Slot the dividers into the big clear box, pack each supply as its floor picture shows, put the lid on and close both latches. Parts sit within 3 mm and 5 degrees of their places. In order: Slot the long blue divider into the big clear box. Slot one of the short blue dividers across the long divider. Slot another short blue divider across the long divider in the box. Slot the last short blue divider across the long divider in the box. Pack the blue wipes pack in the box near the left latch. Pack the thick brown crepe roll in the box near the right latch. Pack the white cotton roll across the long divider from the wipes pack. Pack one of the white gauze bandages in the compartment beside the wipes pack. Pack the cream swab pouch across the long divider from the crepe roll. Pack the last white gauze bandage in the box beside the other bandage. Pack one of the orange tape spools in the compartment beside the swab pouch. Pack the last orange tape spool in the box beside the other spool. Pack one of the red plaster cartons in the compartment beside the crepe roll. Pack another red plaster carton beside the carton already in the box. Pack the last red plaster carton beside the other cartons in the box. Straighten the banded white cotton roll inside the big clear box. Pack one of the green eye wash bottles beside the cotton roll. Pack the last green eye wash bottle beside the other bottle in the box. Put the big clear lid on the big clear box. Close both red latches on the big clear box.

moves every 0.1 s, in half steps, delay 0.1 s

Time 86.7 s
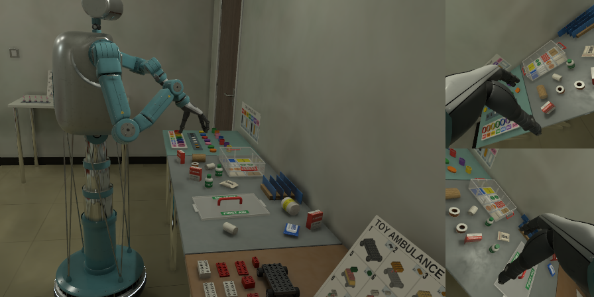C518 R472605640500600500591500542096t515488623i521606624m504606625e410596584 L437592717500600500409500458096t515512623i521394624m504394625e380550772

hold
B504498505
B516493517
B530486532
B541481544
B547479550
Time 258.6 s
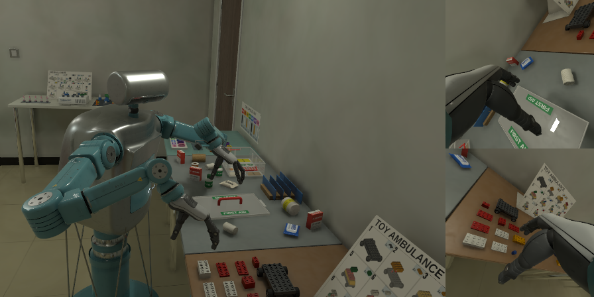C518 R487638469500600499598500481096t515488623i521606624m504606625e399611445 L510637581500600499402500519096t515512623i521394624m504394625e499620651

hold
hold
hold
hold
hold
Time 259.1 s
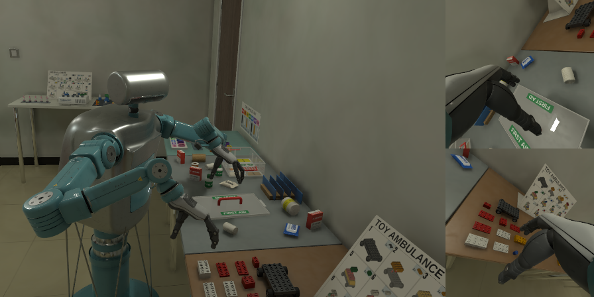C518 R487638468500600500598500481096t515488623i521606624m504606625e400611444 L511638581500600499402500519096t515512623i521394624m504394625e499620651

B503502500
B513507500
B524512500
B529514500
B523511500
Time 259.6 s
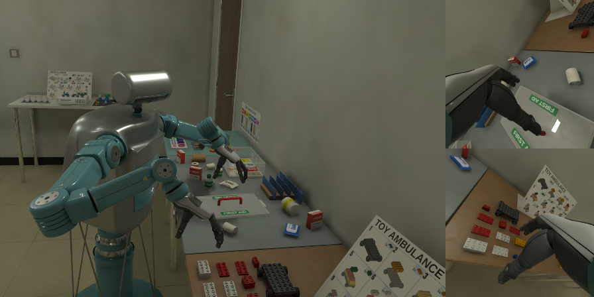C518 R495638470500600500598500481096t515488623i521606624m504606625e409611447 L518638583500600499402500519096t515512623i521394624m504394625e508620653

hold
hold
hold
hold
hold
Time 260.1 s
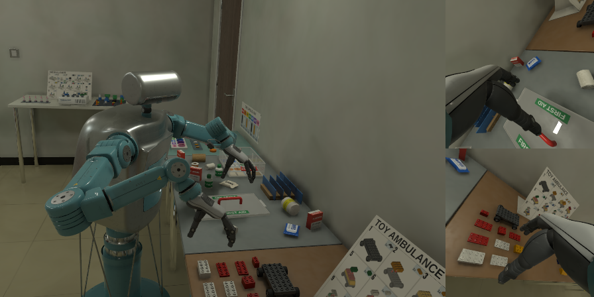C518 R499638471500600500598500481096t515488623i521606624m504606625e412611447 L523637584500600499402500519096t515512623i521394624m504394625e511620654

hold
hold
B502497507
B505492522
B510486540
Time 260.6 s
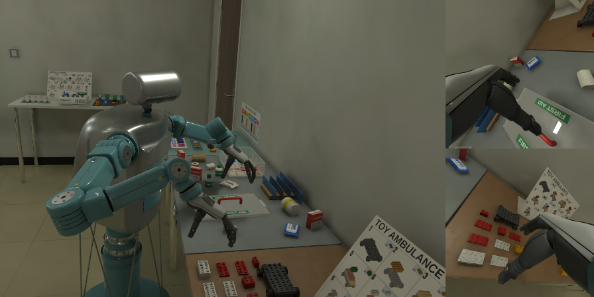C518 R503638472500600500599500484096t515488623i521606624m504606625e416611446 L523637586500600499401500516096t515512623i521394624m504394625e509620655

B513482552
B513481554
B512483548
B508488534
B504494516
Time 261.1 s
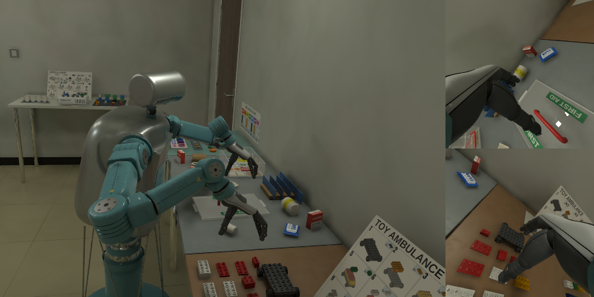C518 R527638482500600500600500501096t515488623i521606624m504606625e446611441 L527638597500600499400500499096t515512623i521394624m504394625e500620663

hold
hold
hold
hold
hold
